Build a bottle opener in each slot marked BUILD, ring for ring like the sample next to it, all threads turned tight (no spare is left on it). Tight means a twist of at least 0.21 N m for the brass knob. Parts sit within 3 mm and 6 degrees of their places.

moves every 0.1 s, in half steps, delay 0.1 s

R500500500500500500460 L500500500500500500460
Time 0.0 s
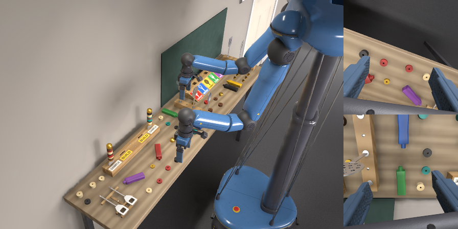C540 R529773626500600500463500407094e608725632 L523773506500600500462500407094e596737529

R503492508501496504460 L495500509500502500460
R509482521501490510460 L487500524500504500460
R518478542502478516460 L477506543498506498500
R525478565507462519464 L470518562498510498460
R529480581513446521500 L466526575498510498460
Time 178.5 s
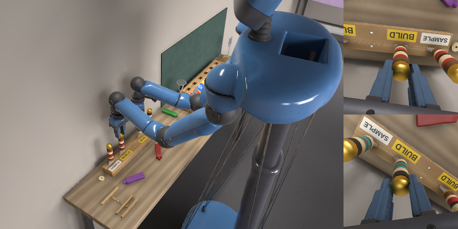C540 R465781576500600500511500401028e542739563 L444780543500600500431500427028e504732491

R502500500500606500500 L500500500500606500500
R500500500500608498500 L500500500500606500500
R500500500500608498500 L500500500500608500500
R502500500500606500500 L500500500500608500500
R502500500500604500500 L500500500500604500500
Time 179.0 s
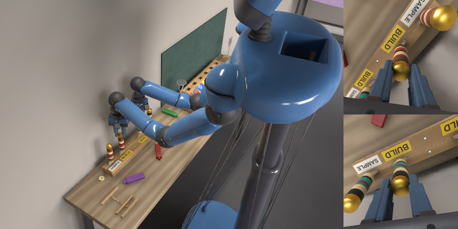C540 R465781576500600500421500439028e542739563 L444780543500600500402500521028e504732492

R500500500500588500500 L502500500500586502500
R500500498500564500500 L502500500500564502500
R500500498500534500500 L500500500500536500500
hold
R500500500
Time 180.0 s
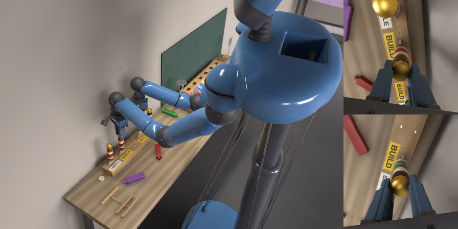C540 R465781576500600500400500505028e542739563 L444781543500600500439500580033e504732492

R500500500500450500500 L500500500500450500500
R502500500500422500500 L500498500500422500500
R502500500500402500500 L500498498500402500500
R500498500500394500500 L502500500500394500500
R500498500500394500500 L502500500500394500500
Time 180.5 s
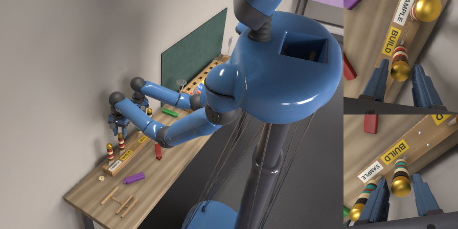C540 R465781576500600500418500442039e542739563 L444781542500600500403500526039e504732491

R500500500500394500500 L500500500500394500500
R500500500500392500500 L500500500500392500500
R500500500500392498500 L500498500500392500500
R500498500500392500500 L500498500500392500500
R500498498500392500500 L500500500502392500500
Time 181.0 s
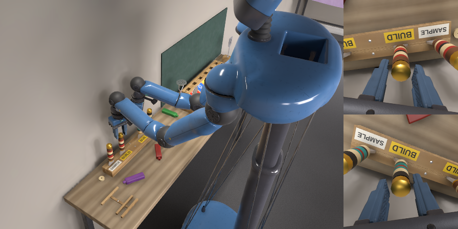C540 R465781576500600500507500400039e542739563 L444781543500600500428500430039e504732492

R502500500500396500461 L500500498502396500462
R502500500500414500500 L502500498500414500500
R500500500500436500500 L502498500500436500500
R500500500500466500500 L500500502500466500500
R500500500500494500500 L500500500500492500500
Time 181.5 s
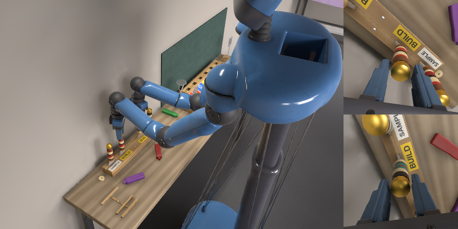C540 R465781576500600500576500435029e542739563 L444781542500600500499500400030e504732491

R500500500500524500500 L500500500500524500500
R500500500500550500500 L500500500500552500500
R500500500500578500500 L500500500500578500500
R500500500500598500500 L500500500500598500500
R500500500502606500500 L500500500500606500500
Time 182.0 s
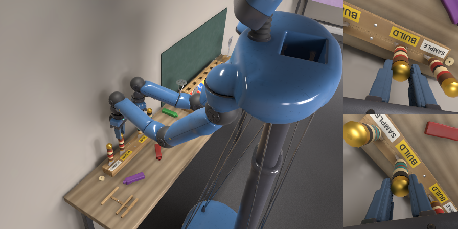C540 R465781576500600500540499408027e542739563 L444781542500600500456500410028e504732492

R500498500502606500500 L500500500500606500500
R502498500500606500500 L500500500500606500500
R502498500500608500500 L500500500500608500500
R500498500500608500500 L500500500500608500500
R500498500500606500500 L502500500500606500500
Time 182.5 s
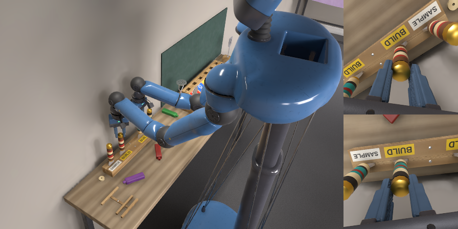C540 R465781576500600500443500418027e542739563 L444781543500600500400500491028e504732492

R500498500500606500500 L502500500500606500500
R502498500500604500500 L502500500500604500500
R502498500500586500500 L500500500500586500500
R500498500500564498511 L500500500500564500511
R500498500500538498500 L500500500500536500500
